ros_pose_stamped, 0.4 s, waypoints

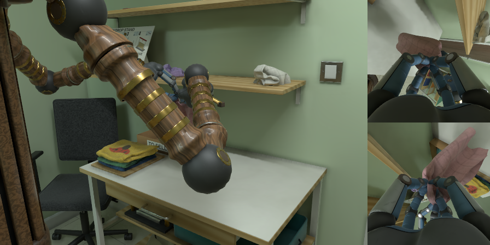R 675 -131 344, 71 53 -47, -66 73 -17, 7, tips 0 -14 175, 10 1 173, 2 12 173, -11 -3 173. L 633 -59 363, 51 -54 -67, 81 4 58, 4, tips 0 12 174, 11 3 173, -2 -11 174, -12 0 175. Base. Camera -358 -874 617, 76 59 -28, 61 -79 -4
right_pose: {position: {x: 0.6752, y: -0.1309, z: 0.3435}, orientation: {x: -0.349, y: 0.783, z: 0.115, w: 0.502}}
right_gripper: {position: 0.0066}
right_thumb: {thumb_x: 0.0000, thumb_y: -0.0145, thumb_z: 0.1746}
right_index: {index_x: 0.0098, index_y: 0.0005, index_z: 0.1727}
right_middle: {middle_x: 0.0016, middle_y: 0.0118, middle_z: 0.1731}
right_ring: {ring_x: -0.0108, ring_y: -0.0031, ring_z: 0.1730}
left_pose: {position: {x: 0.6328, y: -0.0586, z: 0.3627}, orientation: {x: 0.691, y: 0.597, z: 0.016, w: 0.407}}
left_gripper: {position: 0.0041}
left_thumb: {thumb_x: 0.0000, thumb_y: 0.0123, thumb_z: 0.1745}
left_index: {index_x: 0.0106, index_y: 0.0031, index_z: 0.1734}
left_middle: {middle_x: -0.0024, middle_y: -0.0114, middle_z: 0.1739}
left_ring: {ring_x: -0.0125, ring_y: 0.0001, ring_z: 0.1747}
base: {forward: 0.0000, left: 0.0000, turn_left: 0.000}

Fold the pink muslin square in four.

right_pose: {position: {x: 0.6741, y: -0.1306, z: 0.3530}, orientation: {x: -0.360, y: 0.780, z: 0.089, w: 0.504}}
right_gripper: {position: 0.0000}
right_thumb: {thumb_x: 0.0000, thumb_y: -0.0006, thumb_z: 0.1660}
right_index: {index_x: -0.0107, index_y: -0.0004, index_z: 0.1586}
right_middle: {middle_x: 0.0004, middle_y: -0.0102, middle_z: 0.1579}
right_ring: {ring_x: 0.0100, ring_y: 0.0000, ring_z: 0.1586}
left_pose: {position: {x: 0.6367, y: -0.0538, z: 0.3654}, orientation: {x: 0.728, y: 0.550, z: 0.081, w: 0.401}}
left_gripper: {position: 0.0000}
left_thumb: {thumb_x: 0.0000, thumb_y: -0.0023, thumb_z: 0.1653}
left_index: {index_x: -0.0112, index_y: -0.0003, index_z: 0.1580}
left_middle: {middle_x: -0.0004, middle_y: 0.0124, middle_z: 0.1571}
left_ring: {ring_x: 0.0125, ring_y: 0.0002, ring_z: 0.1567}
